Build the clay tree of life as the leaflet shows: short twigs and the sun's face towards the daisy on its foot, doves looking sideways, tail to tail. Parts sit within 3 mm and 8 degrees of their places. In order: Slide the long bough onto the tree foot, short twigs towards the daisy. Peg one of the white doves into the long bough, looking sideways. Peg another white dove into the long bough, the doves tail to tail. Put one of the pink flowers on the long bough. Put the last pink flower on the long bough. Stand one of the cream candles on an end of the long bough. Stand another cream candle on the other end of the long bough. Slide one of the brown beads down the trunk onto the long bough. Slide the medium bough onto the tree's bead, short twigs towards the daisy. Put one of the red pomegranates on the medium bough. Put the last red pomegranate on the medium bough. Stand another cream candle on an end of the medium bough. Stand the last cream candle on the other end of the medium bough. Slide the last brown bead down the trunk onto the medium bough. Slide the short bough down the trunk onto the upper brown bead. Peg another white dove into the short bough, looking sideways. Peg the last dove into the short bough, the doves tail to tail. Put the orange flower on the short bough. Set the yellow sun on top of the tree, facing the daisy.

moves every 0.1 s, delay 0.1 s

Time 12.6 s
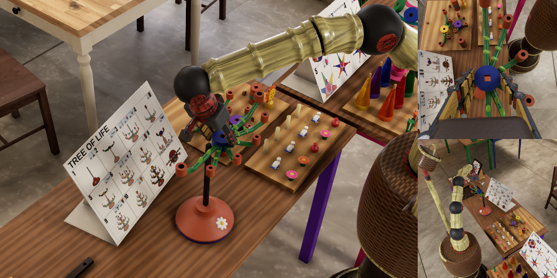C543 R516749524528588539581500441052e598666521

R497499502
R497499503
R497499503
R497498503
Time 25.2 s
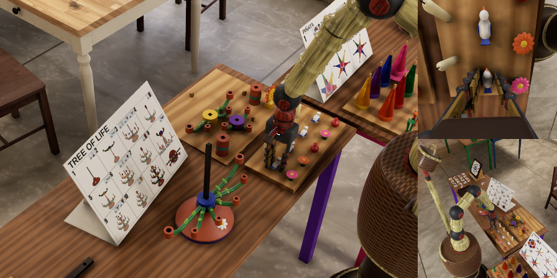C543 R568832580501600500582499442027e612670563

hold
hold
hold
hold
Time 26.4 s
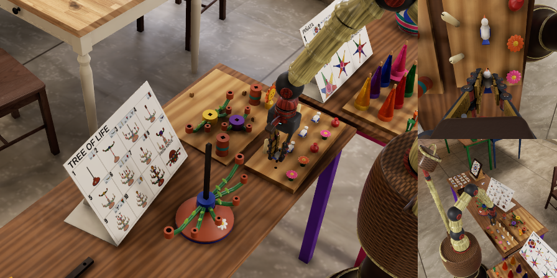C543 R568819580500600500582500442019e620661559

R480471471
R475480463
R472484460
R472485460
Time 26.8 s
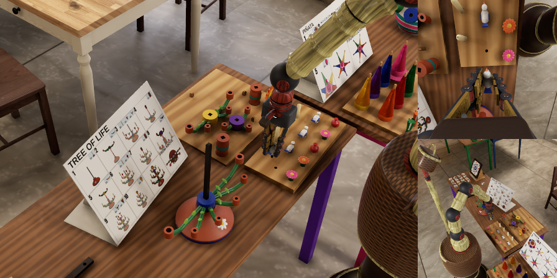C543 R560806568500600501582500442019e624655551

R473485459499500500500
R473485459
R471485459
R472485459
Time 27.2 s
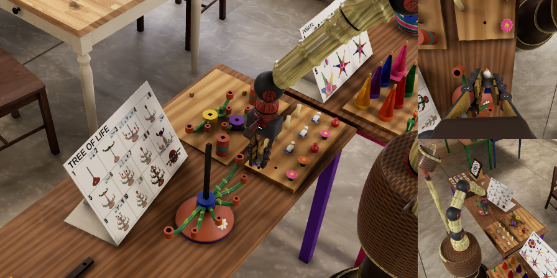C543 R547800551501600501582500442019e620655543

R473485460499500500500
R476488463
R479493469
R487505480
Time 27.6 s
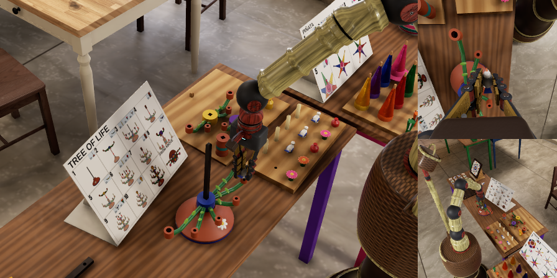C543 R535794533501600501582500442019e615657536

R495517490
R499519496
R501514499
R502507500
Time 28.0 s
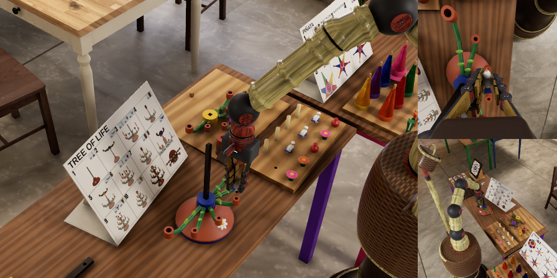C543 R531800527501600501582499442019e609662533

hold
hold
hold
hold
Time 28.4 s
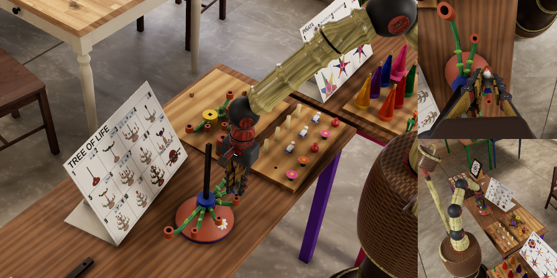C543 R531802527501600500582500442019e608662533

R501500500
R501501500
R502502500
R502503499
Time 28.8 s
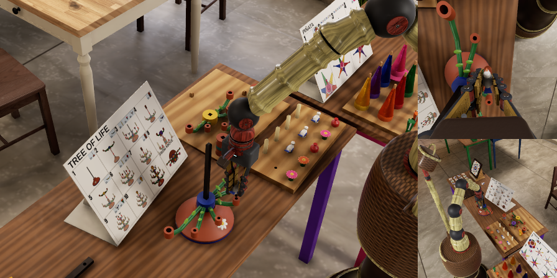C543 R531803527501600500582500442019e608663533

R502504499
R502503500
R502503500
R502503500
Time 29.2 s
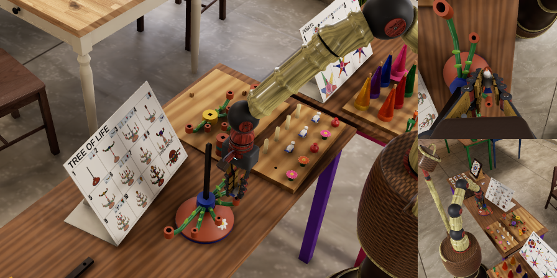C543 R531805527501600500582500442019e607664533

R502504500
R501504500
R501504499
R502503499
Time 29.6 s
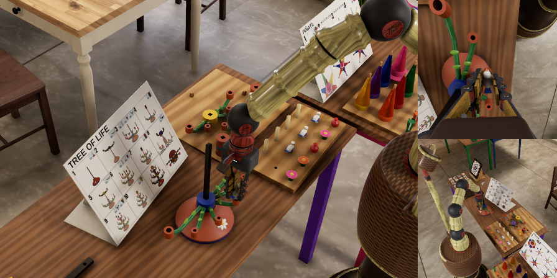C543 R531808527501600500582499442019e606665533

R502502499
R502501499
R501500499
hold
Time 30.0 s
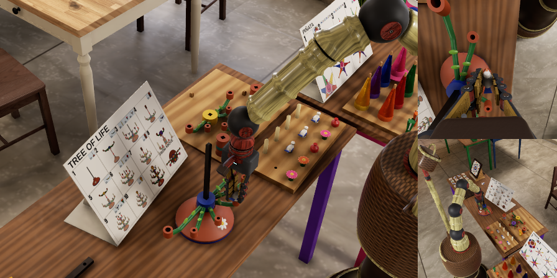C543 R531809527501600500582500442019e605666533

hold
R501499500500500500513
hold
hold
hold
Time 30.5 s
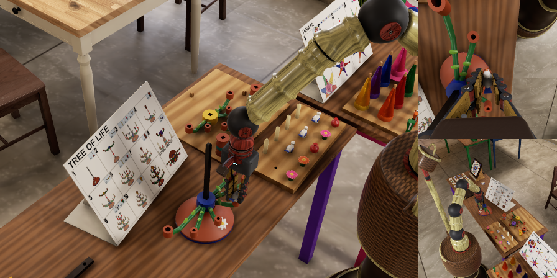C543 R531810527501600501582499442019e605666532

hold
hold
hold
hold
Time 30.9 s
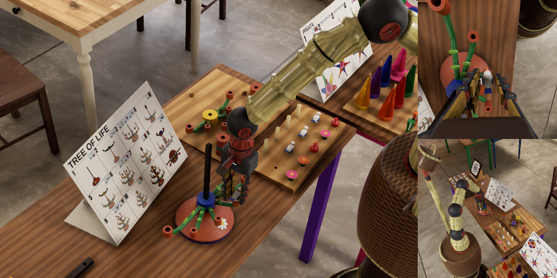C543 R531810527501600501582499442032e605666532

R502496500
R502490500
R502482500
R501469500
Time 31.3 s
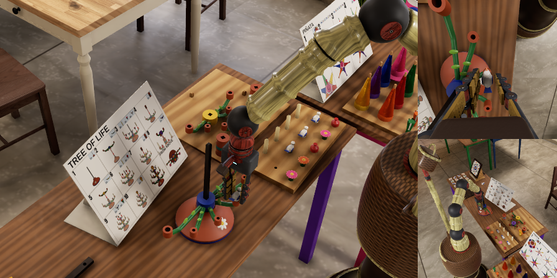C543 R531808527501600501582499442032e606665533

R502461501500500500504
R506465507
R512478516
R520493527
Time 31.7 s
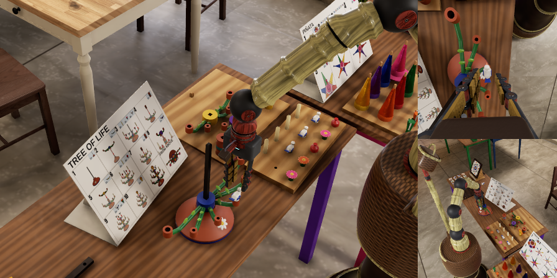C543 R532795528501600501581500442032e613658534

R527504537
R531509542
R531509543
R531509543
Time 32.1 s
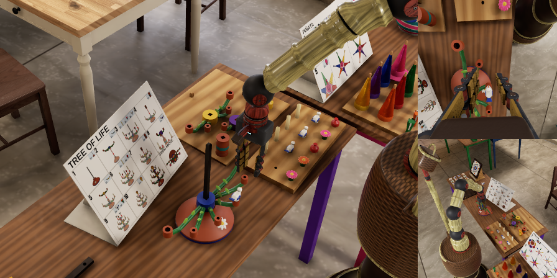C543 R542795543501600500581499442036e619655540

R532510543
R532510543
R532509544
R531509544501500501500
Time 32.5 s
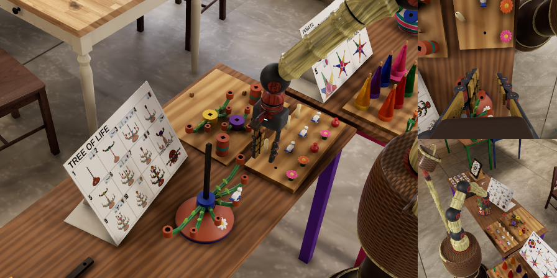C543 R555800562501600499582499442036e624654549

R532510543
R532510543
R531509544
R531509543
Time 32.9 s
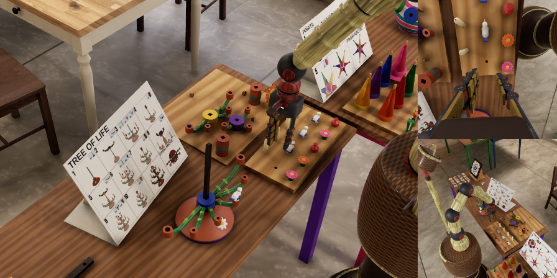C543 R569805581500600499582500442036e629654557

R529511540
R522517530
R513522518
R506522507
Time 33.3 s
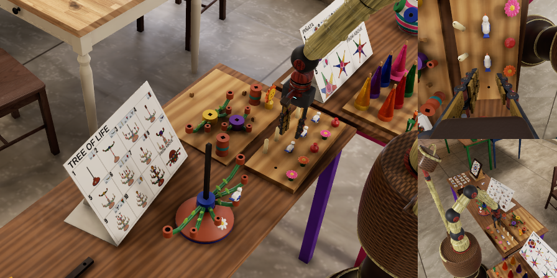C543 R580811598500600499582500442036e631656566

R502517502
R501508500
R502501500
hold
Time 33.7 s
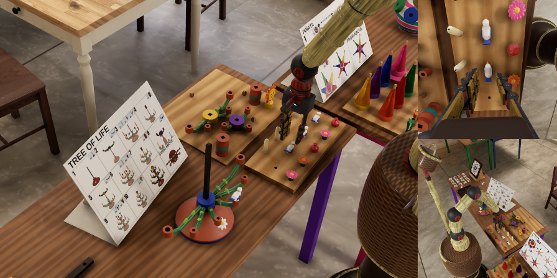C543 R581819599500600500582499442036e627660570

hold
R501503500
R501509500
R502516500
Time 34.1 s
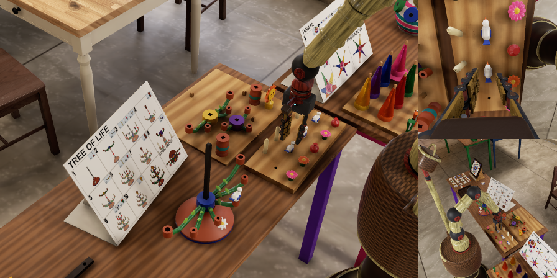C543 R581820599500600500582500442036e626661570

R502520500
R502518499
R502515499
R502511500
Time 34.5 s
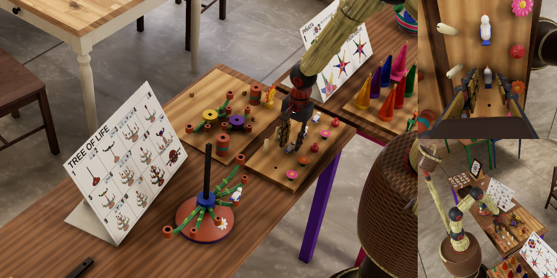C543 R582828599501600500582499442036e622666573

R502507500
R501503500
hold
hold
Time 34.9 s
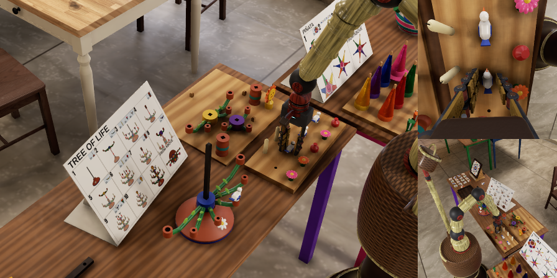C543 R582832599500600500582500442036e620669574

R501498500501499500475
hold
hold
R502498500
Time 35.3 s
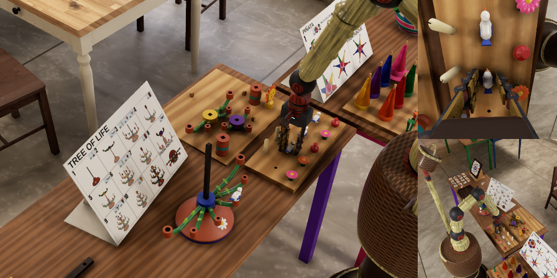C543 R582832599500600501582500443035e619669574

hold
hold
hold
hold
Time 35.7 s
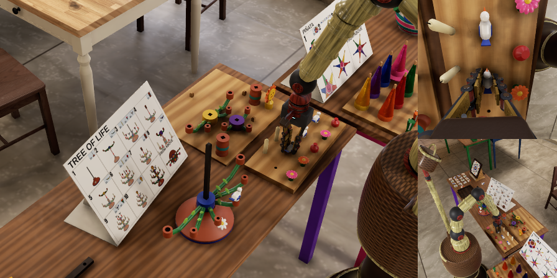C543 R582832599500600501582500443019e620669574

hold
hold
R501492500
R501484500
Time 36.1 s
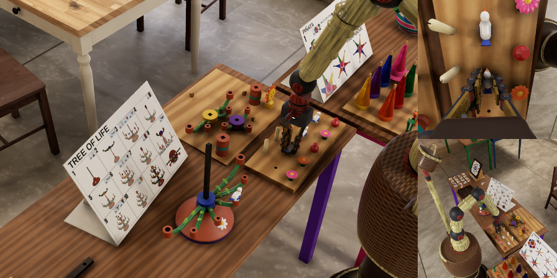C543 R582832599500600501582500443019e620669574

R501474500
R501468499
R498467494499495500500
R493471487499488500500
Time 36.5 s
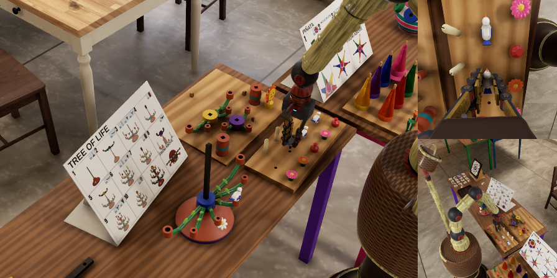C543 R582823599500600501582501443019e625662570

R488480477500479500500
R484488469500472499500
R481490466500468500500
R480490465499466500500
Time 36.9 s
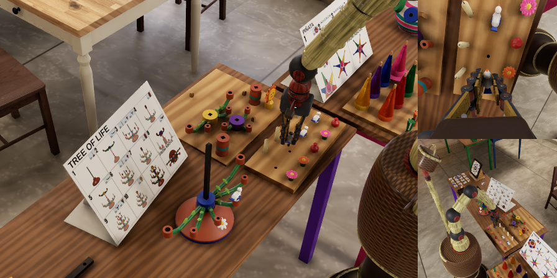C543 R577814590500600501595500469019e627657563

R482490465499466500500
R482491465499467500500
R481491464499467500500
R481490464499466500500
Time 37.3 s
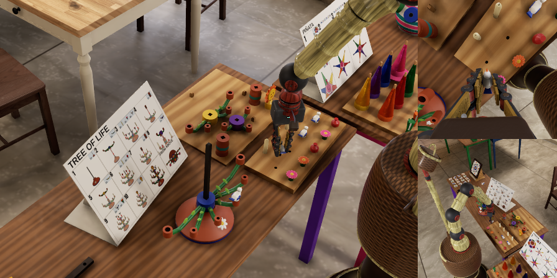C543 R568810575501600502598499520019e626656555

R481490465499466501500
R481490465499467501500
R481490465499467500500
R481490464499466500500
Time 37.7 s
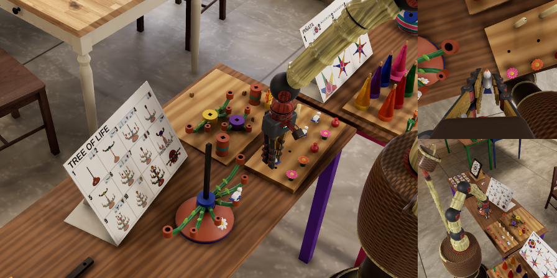C543 R559806559500600502576499565019e624655547

R481490464499466500500
R481491465499466500500
R481491465499467501500
R481490465499467501500
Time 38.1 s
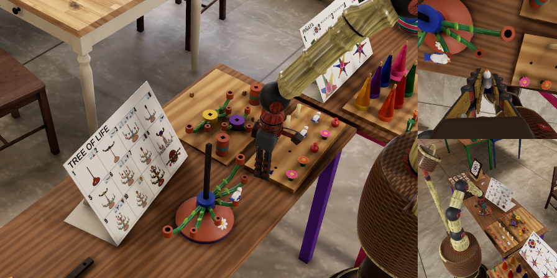C543 R550803543500600502534498594019e620655540

R481490465499466500500
R481490465499466500500
R481490465499467501500
R480489465499467501500
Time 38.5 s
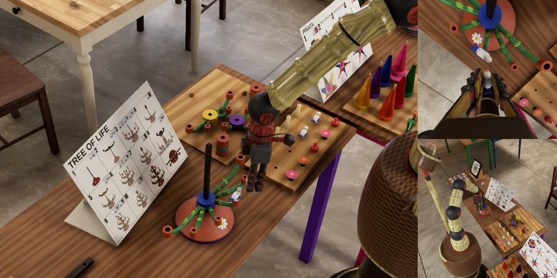C543 R542799528500600501483499599019e617657534

R476490469499467500500
R470490474499467500500
R466492481499470501500
R466494486500474501500
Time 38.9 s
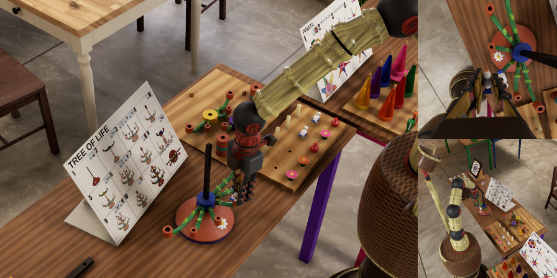C543 R530795514500600500438500578019e611660528

R476506492500482501500
R488517496500490501500
R497520499
R501515500
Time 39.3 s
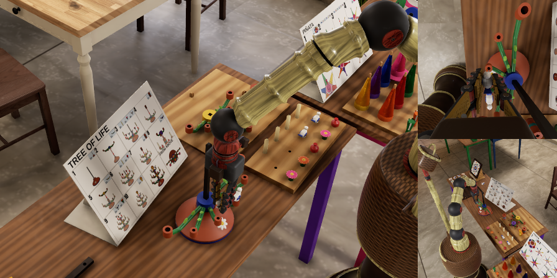C543 R519799510501600500418500557019e602667525

R502508500
hold
R501498500
hold
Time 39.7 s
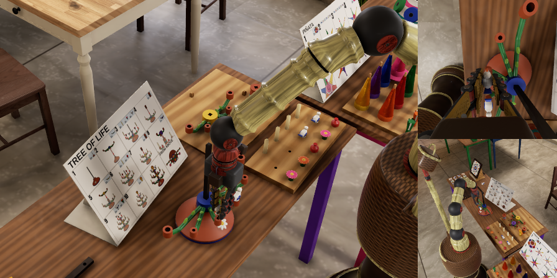C543 R519803510500600500418500557019e601669525

hold
hold
hold
R502497501
hold
R502498500
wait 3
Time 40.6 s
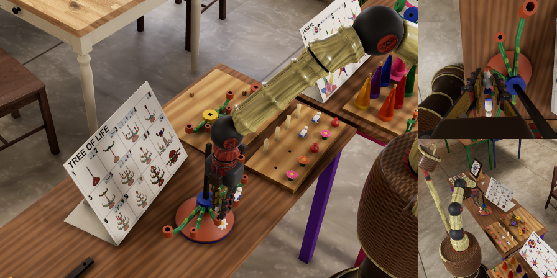C543 R519803510500600500418500557019e601669525

R501500500
R500502500499501501500
R500503500
R500503500
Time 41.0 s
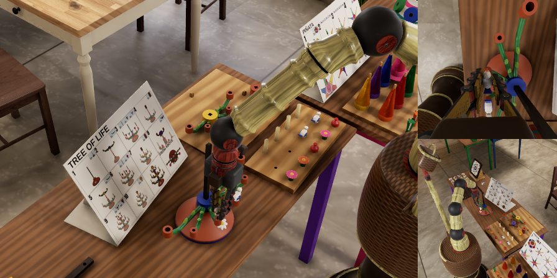C543 R518804510499600499418500558019e600669525

R501503500
R502504500
R502504500
R502504501
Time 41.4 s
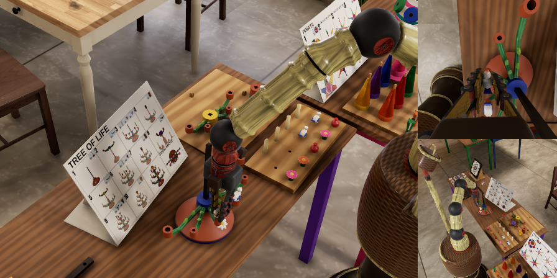C543 R518807510499600499418500558019e599671525

R501504501
R502504500
R502502500
R502501500
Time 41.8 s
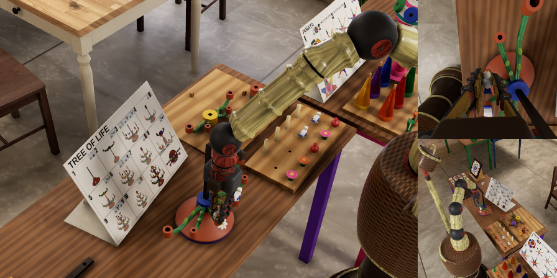C543 R518809510499600499418500558019e598672525

hold
hold
R501498500
hold
R501498500500500500513
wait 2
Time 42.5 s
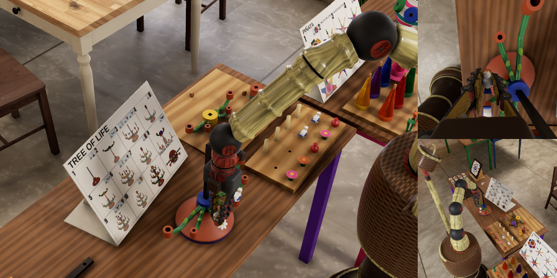C543 R518810510499600499418500558019e598672524

hold
hold
hold
hold
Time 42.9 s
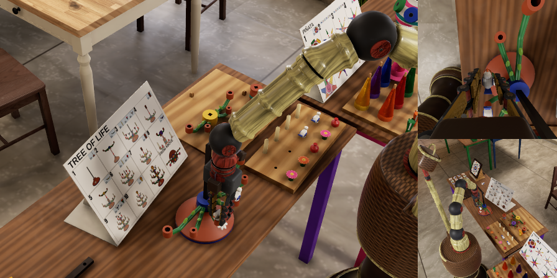C543 R518810510499600499418500558032e598672524

hold
R502494500
R502488500
R502477500
R502464500
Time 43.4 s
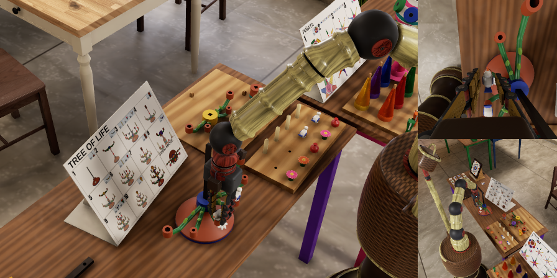C543 R518808510499600499418500558032e599671525

R504461503500501500500
R509469508500502500500
R518485516500504499518
R527499524500506499500
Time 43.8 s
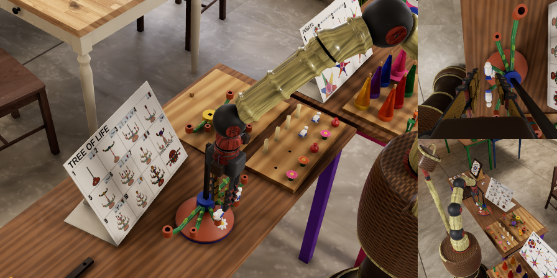C543 R520794512499600499419499559032e606664527

R534508531500508500500
R537509535500509500500
R539510535501509499500
R539511534501509499500
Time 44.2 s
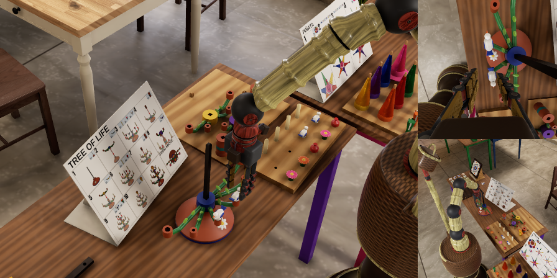C543 R533796524499600499426500568044e614658533

R538511534501509499500
R539510535500509499500
R539510536500509500500
R539511536501509500500
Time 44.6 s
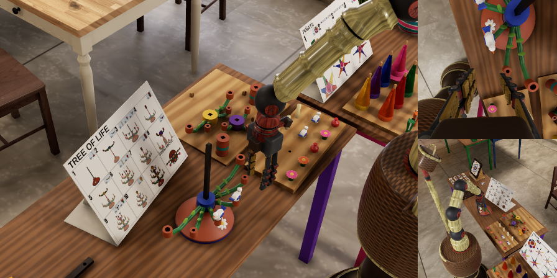C543 R549802540500600499436500577050e621655539

R538511535501509499500
R538511535501509499500
R537511534501509499500
R536510533501509499500
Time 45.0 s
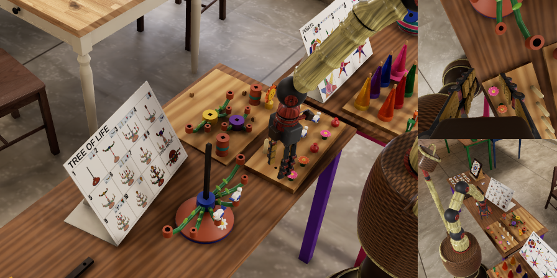C543 R566807555499600499447501585050e627653546

R530513528501507500500
R521521518501505500500
R511524509
R503520503
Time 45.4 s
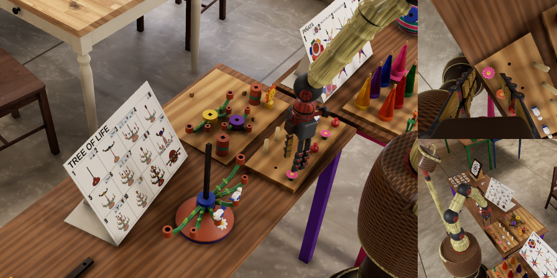C543 R578814567499600499457501590050e629655553

R501512501
hold
hold
hold
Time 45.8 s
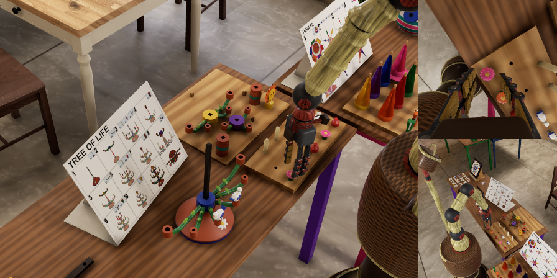C543 R579821568500600499457501590050e625659554

hold
R500505500
R501511500500501500500
R502516500
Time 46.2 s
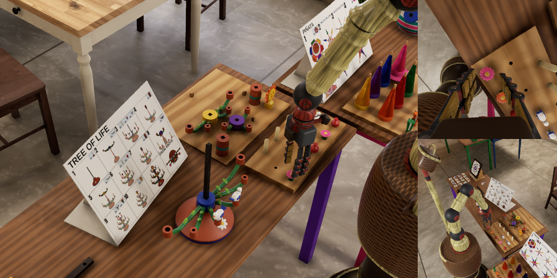C543 R579822568500600500457500590050e624659554

R502518500
R502516499
R502510499
R501504500
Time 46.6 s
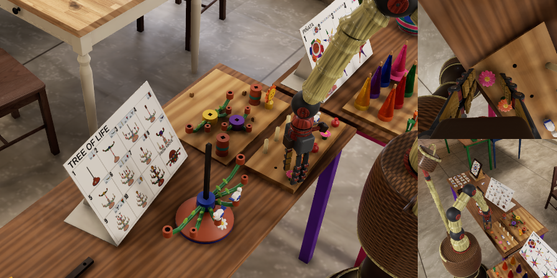C543 R579830568500600499458501591050e618664556

hold
hold
R501498500500500500476
hold
hold
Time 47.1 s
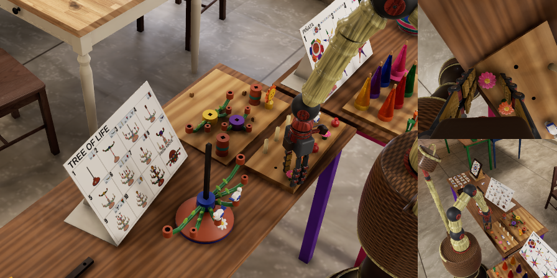C543 R579831568500600500458500591050e617665556

hold
hold
hold
hold
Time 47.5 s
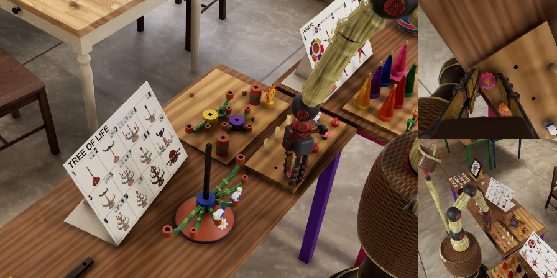C543 R579831568500600500458500591035e617665556

hold
hold
hold
hold
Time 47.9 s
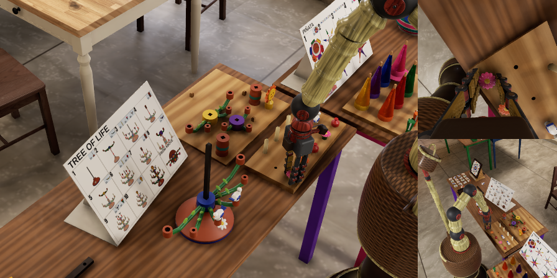C543 R579831568500600500458500591033e617665556

hold
R502492500
R502484500
R501475500
R499469499500501500500
